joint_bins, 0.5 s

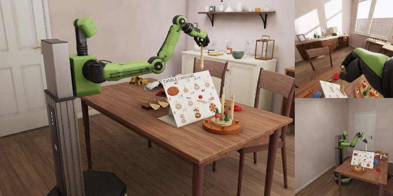R joints 88 17 67 -103 44, 703 -322 459, 47 29 -84, 64 -77 9, 13, tips 15 32 124, 23 61 125, 6 60 125, -10 43 56. Torso joints 548. Base. Camera -527 -1643 672, 51 81 -30, 84 -53 -2

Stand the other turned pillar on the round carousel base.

96 164 162 122 148 0 128 128 128 128 128 128 128 128 128 128 128 128 128 128 128 128
